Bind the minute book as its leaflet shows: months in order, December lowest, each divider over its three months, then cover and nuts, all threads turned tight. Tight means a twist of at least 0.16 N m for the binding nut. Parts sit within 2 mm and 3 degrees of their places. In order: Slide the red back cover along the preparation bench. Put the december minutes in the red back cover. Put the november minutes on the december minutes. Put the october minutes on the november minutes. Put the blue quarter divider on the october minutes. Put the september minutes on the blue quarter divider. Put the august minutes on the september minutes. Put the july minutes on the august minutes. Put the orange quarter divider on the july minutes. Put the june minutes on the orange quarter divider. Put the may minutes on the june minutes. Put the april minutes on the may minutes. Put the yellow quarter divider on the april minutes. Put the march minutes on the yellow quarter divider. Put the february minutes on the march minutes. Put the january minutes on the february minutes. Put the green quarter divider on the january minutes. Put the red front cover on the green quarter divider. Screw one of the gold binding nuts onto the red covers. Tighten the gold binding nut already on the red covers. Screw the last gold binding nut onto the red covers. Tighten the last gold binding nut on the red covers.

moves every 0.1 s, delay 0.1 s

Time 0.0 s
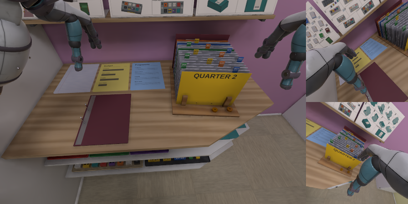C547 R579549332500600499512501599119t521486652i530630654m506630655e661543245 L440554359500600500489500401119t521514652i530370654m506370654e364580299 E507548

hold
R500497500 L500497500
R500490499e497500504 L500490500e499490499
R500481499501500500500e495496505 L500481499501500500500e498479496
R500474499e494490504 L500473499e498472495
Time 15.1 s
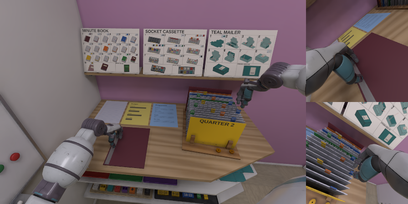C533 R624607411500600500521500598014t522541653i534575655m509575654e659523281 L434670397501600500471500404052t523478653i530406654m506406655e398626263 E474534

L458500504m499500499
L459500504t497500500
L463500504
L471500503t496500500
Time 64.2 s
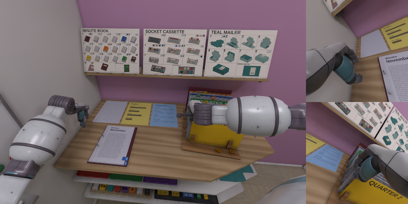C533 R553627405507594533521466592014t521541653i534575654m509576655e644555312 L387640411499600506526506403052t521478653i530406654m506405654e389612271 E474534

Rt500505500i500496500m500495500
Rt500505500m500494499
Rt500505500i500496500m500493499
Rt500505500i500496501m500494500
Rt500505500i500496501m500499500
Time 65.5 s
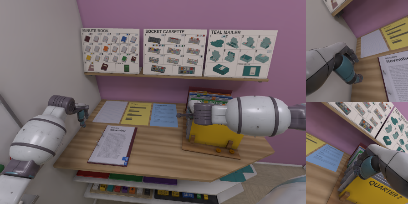C533 R553627405507594533520466592000t520552652i533561652m508569655e644555312 L387640411499600506526506403052t521478653i530406654m506405654e389612271 E474534

R499500501i499497499
R489499503
R477498505e487512516
R465498508m496482490e478518524
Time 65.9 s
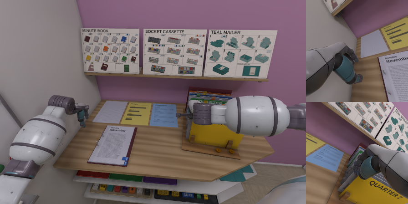C533 R550627406507594533520467592000t520552652i533562652m512570656e641558315 L387640411499600506526506403052t521478653i530406654m506405654e388612271 E474534

R457499510
R453499510
R454501509
R459499509
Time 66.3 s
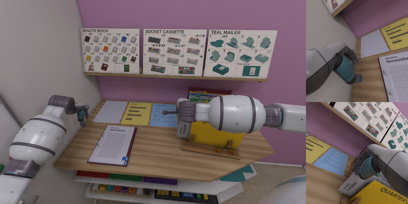C533 R530627410507594532520467592000t520553651i533561652m511570655e628568327 L387641411499600505526506403052t521478653i530406654m506405654e389612270 E474534

R466498507t506523491m497481490
R481499503
R493500500
Rt506523490i499497499m494480489
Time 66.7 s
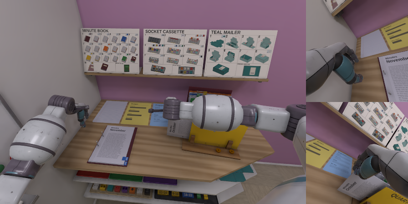C533 R521627412508594532520467592000t520553652i533562652m513570655e621573332 L387641411499600505526506403052t521478653i530406654m506405654e389612270 E474534

hold
Rt505516493i499498499m495485492
R500501500t501505499i500499500m500495498
R500502500t500499500i500501500m502500500
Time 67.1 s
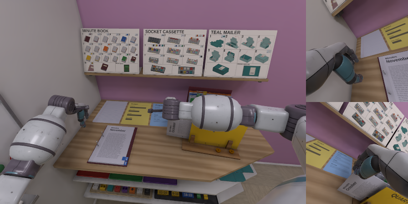C533 R521627412507594533520466592000t520552652i533562652m511570656e621573332 L387641411499600505526506403052t521478653i530406654m506405654e389612271 E474534

R501502500m501501500
Rt501499500i500501500m501500500
Rt501499500i500501500m500500499
R500499500t501497500i500504500m501502499
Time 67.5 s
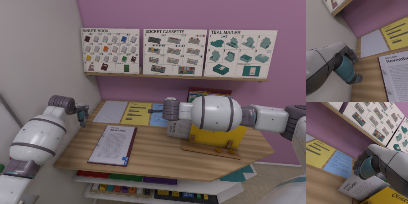C533 R521627412507594533520466592000t520551652i533563653m513572656e621573332 L387640411499600505526506403052t521478653i530406654m506405654e389612271 E474534

Rt501491500i501511501m499507498
R503498499i501514501m498506498e503494500
R515498497497500501500t501494501i501514502m496503499
R529497496494500502500i500505501m497499500
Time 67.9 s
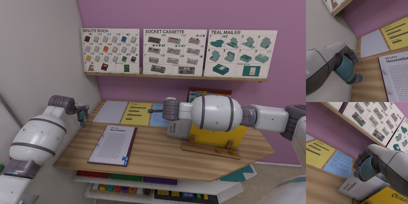C533 R522627411507594532521467592013t521543652i534575653m512578654e623571331 L387640410499600505526506403052t521478653i530406654m506405654e389612270 E474534

R542496494491500502500t500499501i500499501
R547496493489499503500i500496500m499498500
R543497493490499503500
R534497495492500502500
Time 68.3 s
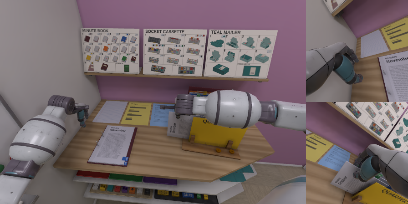C533 R539626409504598520521480596015t521541653i534576654m509576654e636560321 L387640411499600506526506403052t521478653i530406654m506405654e389612271 E474534

R518499498
R505499500498500500500
hold
hold
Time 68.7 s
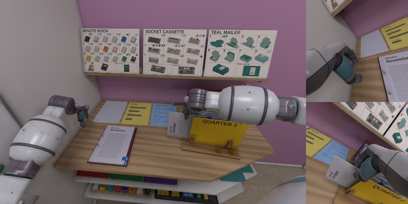C533 R546625407503599514521485597014t521541653i534575654m509576654e639558318 L387640410499600505526506403052t521478653i530406654m506405654e389612271 E474534

Rt500502500i500499500m500499500
Rt500505500i500496500m500496500
Rm500496500
Rt500505500i500496500m500496500
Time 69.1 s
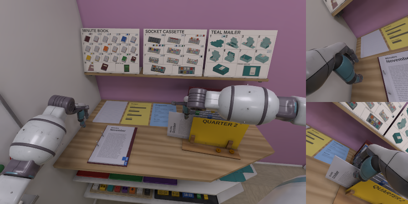C533 R546625407503599514521485597009t521544653i534573654m509573654e639558318 L387640411499600506526506403052t521478653i530406654m506405654e389612271 E474534

Rt500505500i500495500m500495500
Rt500505500
Rt500504500i500495500m500495500
Rt501506498i499498499m500498499
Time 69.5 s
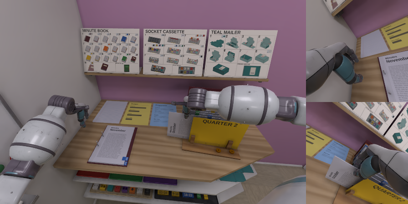C533 R546625407503599514521485597001t521548654i534569655m509569655e639558318 L387640410499600506526506403052t521478653i530406654m506405654e389612271 E474534

Rt502517493i498493497m499494496
Rt503526489i497489495m498489494
Rt503527488i497487494m498488493
Rm499487494
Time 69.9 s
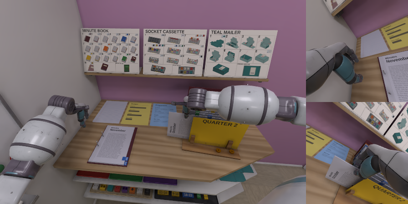C533 R546625407503599514521486597000t521551653i533568654m508568654e639558318 L387640410499600506526506403052t521478653i530406654m506405654e389612270 E474534

hold
Ri498487495
hold
R499498501
R492493502
R482487504
R469483506
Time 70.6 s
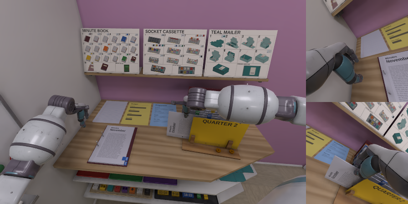C533 R543623408503599514521486597000t521551653i534568654m509568654e637559320 L387640410499600506526506403052t521478653i530406654m506405654e389612271 E474534

R457480509e470513529
R447479511e460515536
R441479513e453517538
R440481513e448517538
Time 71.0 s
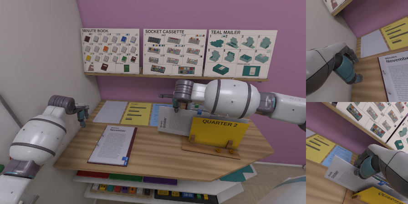C533 R525615412502599514521486597000t521551653i534568654m509568654e622565334 L387640411498600506526506403052t521478653i530406654m506405654e389612271 E474534

R440479513e447512535
R443481511500501501500e447509531
R448482510499502503500e451506526
R459488507496504506500e460505519
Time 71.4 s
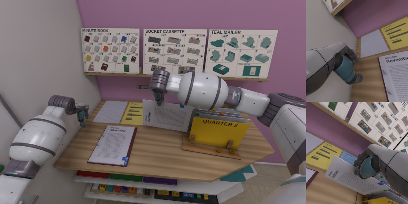C533 R500607417501599513523487597000t521551653i534568654m509568654e600570347 L387640411499600506526506403052t521478653i530406654m506405654e389612270 E474534

R469493505492507509500
R481497502489510514500
R489500499487512517500
R493503498486513518500
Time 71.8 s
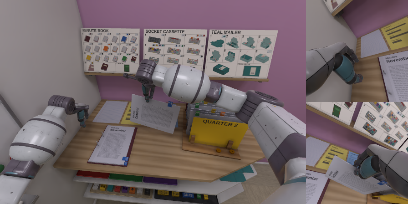C533 R488605418486599501535504594000t521551653i534568654m509568654e592573350 L387640410499600506526506403052t521478653i530406654m506405654e389612270 E474534

R493503498486513518500
R493504497486513518500e502509496
R493505497486513518500
R494504497486513518500
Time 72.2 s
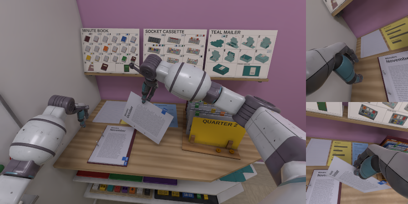C533 R483606416460591487547533582000t521551653i534567654m509568654e591577348 L387640410499600506526506403052t521478653i530406654m506405654e389612270 E474534

R494506496486513518500
R493510496485513519500
R493515496485513519500
R493522496486513519500
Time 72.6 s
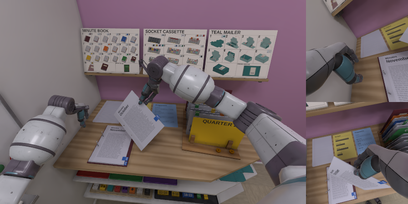C533 R479609414434572480548561562000t521550653i534567654m509568654e593585345 L387640411499600506526506403052t521478653i530406654m506405654e389612271 E474534

R492528496486513518500e509524485
R492534495485513518500e509526483
R492536495485513519500e508529480
R492538494486513519500e507532477
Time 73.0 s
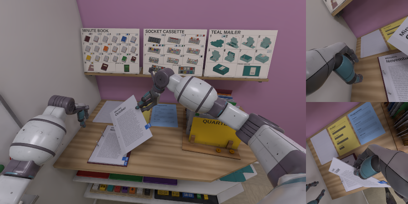C533 R474622412412545483537586535000t521550653i534567654m509568654e597596337 L387640410499600506526506403052t521478653i530406654m506405654e389612270 E474534

R491538494486513519500e505532476
R490539493486513519500
R490539493486513519500i498490496m498487493
R491538493486513518500
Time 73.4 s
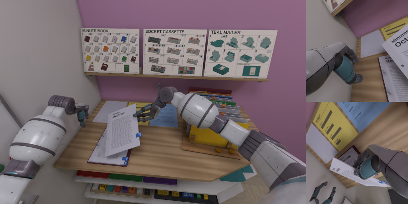C533 R469637410402517494516598511000t521550653i534567654m509568654e597610328 L387640411499600506526506403052t521478653i530406654m506405654e389612271 E474534

R491535494487512517500
R492529494489511515500
R494523495492508512500
R496512497496504507500
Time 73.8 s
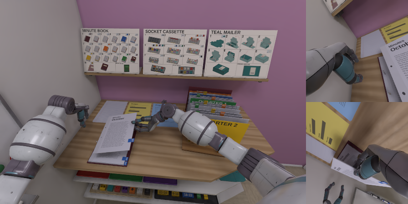C533 R466648409400498507498600495000t521550653i534567654m508568654e595622318 L387640411499600506526506403052t521478653i530406654m506405654e389612270 E474534

hold
R500500500499501500500
hold
R500501499
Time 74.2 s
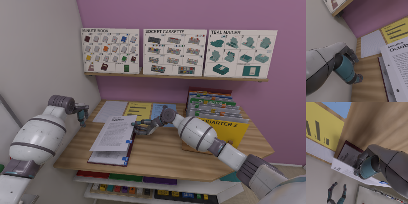C533 R466650409401495510494600492000t521550653i534567654m508568654e595623317 L387640411499600506526506403052t521478653i530406654m506405654e389612271 E474534

hold
R500500500500500501500
R499499500
hold
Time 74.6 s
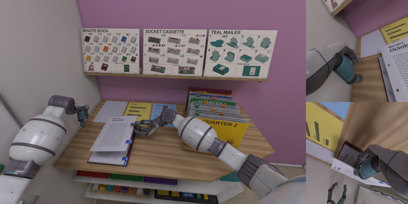C533 R466650409401495510494600492000t521550653i534567654m508568654e595623317 L387640411499600506526506403052t521478653i530406654m506405654e389612271 E474534

R499499499
hold
hold
R499501500
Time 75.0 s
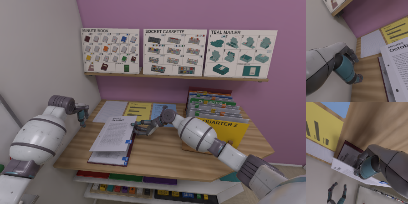C533 R465650409401495510494600492000t521550653i534567654m508568654e595623317 L387640411499600505526506403052t521478653i530406654m506405654e389612271 E474534

R496504500500499501500
R492508499501499501500
R490512499501500502500
R488514498502501502500
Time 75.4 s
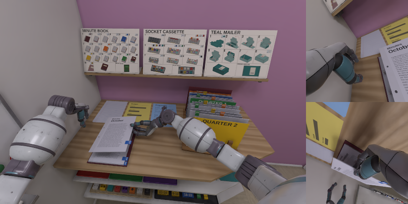C533 R463652408401494509493600493000t521550653i534567654m508568654e592625316 L387640411499600505526506403052t521478653i530406654m506405654e389612271 E474534

R489513498
R491510499501500501500
R495505500
hold
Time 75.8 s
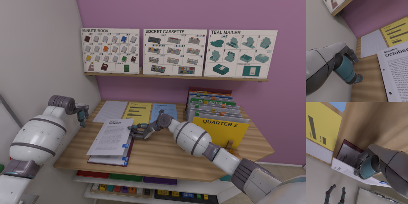C533 R459657408401492509491600495000t521549653i534567654m508568654e588628315 L387640411499600506526506403052t521478653i530406654m506405654e389612271 E474534

hold
hold
hold
hold
hold
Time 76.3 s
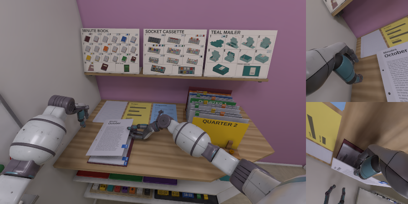C533 R459657408401492509491600495000t521549653i534567654m508568653e588628315 L387640411499600505526506403052t521478653i530406654m506405654e389612271 E474534

R501500501
hold
R500499500
hold
R500500500
R500502500500500501500
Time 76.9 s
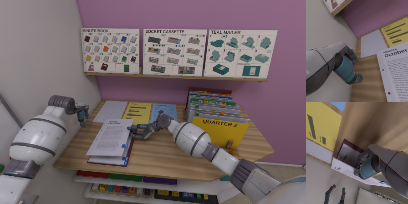C533 R459657408401492509491600495000t521549653i534567654m508568653e588628315 L387640411499600506526506403052t521478653i530406654m506405654e389612271 E474534

R499503499
R499505499500501501500
R500506500
R500508500500500499500
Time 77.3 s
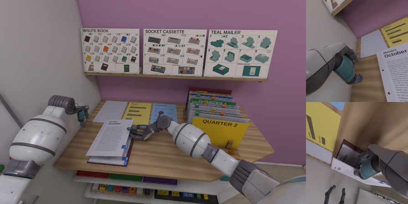C533 R459659408401491510491599495000t521549653i534567654m508568654e588629314 L387640411499600505526506403052t521478653i530406654m506405654e389612271 E474534

R500507500500500498500
R499505499499500496500
R499504499499500495500
R498502500499500494500
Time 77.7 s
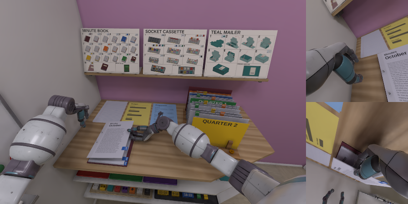C533 R458662408401498510497600495000t521549653i534567654m508568654e588628316 L387640411499600506526506403052t521478653i530406654m506405654e389612271 E474534

R498503500499500493500
R498502500499500494500
R498502500500500495500
R499501500500500497500e501495506
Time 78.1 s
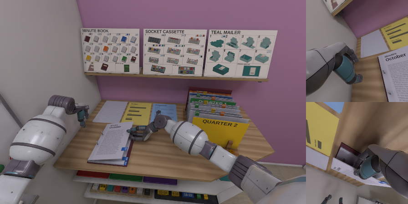C533 R458664408401507510506600494000t521550653i534567654m508568653e587626319 L387641411499600505526506403052t521478653i530406654m506405654e389612271 E474534

hold
hold
hold
hold
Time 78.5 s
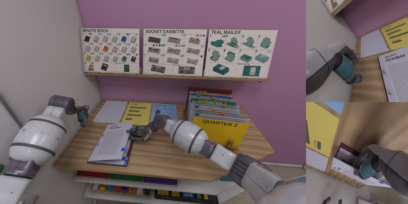C533 R458664408401507510506600494000t521550653i534567654m508568653e588625320 L387640410499600506526506403052t521478653i530406654m506405654e389612270 E474534

hold
R501500500499500496500t502514495i498495498m500494497
R501501500499500491500t500499500i500499500m500499500
R501501500499500486500i500501500m500501500
R501503499498500483500
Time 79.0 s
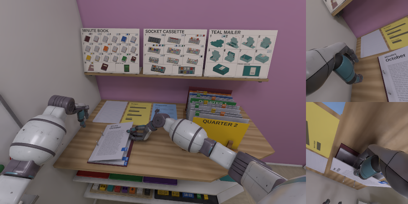C533 R458664408402516510515599493000t521548653i534567654m509568654e587622323 L387640410499600506526506403052t521478653i530406654m506405654e389612271 E474534

R501502499498500482500t500500499i500501500m500501500
R501502499498500482500i500501500m500501500
R505502499498500484500t500495500i500505500m500505500
R509500499499499486500t500493501i500507500m500507500
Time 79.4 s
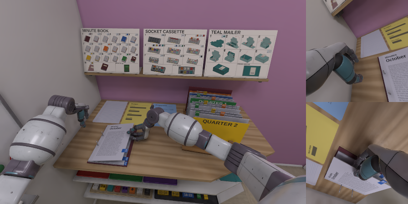C533 R459666407409540510539592491003t521547653i534569654m509571654e583616330 L387640410499600505526506403052t521478653i530406654m506405654e389612270 E474534

R515498499500497489500i500508500m500507500
R520494499500495491500t501497500i499506500
R525490503500491489500i500501500m501500500
R529486509501486487500i500498500m500498500
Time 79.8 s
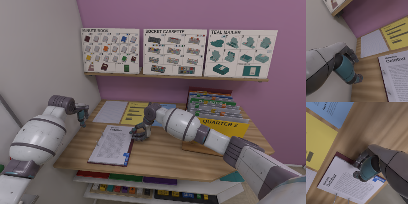C533 R467666406416554505553584493017t521541653i534578654m509578654e585611333 L387640410499600505526506403052t521478653i530406654m506405654e389612271 E474534

R530484517502483485500m500497500
R531484523502481483500e494469523
R532482528503480481500
R532482529503480481500
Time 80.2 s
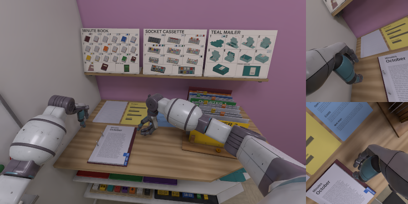C533 R480660413431571488570570511014t521541653i534576654m509575654e584599342 L387640410499600505526506403052t521478653i530406654m506405654e389612270 E474534

R531483528502480481500
R531483528502480481500
R530482529503480481500
R530483528503480481500
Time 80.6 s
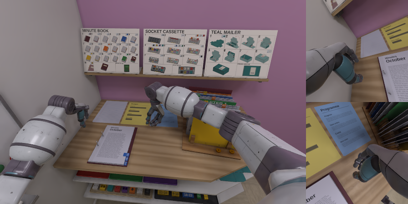C533 R495653425457587474580550535014t521541653i534575654m509575654e578588349 L387640410499600506526506403052t521478653i530406654m506405654e389612270 E474534

R530484528503480481500e489474513
R530484528503480481500e492475511
R530484527503480482500e494478509
R530485526503480482500e496481507
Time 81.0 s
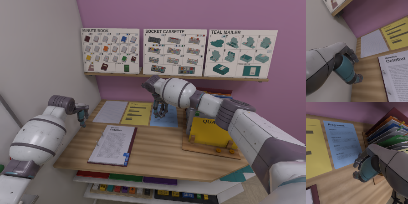C533 R511645437494595469575525562014t521541653i534575654m509575654e574578354 L387640410499600505526506403052t521478653i530406654m506405654e389612270 E474534

R530485526504480482500
R531485526504480481500
R531486526503480481500
R531486526503480482500
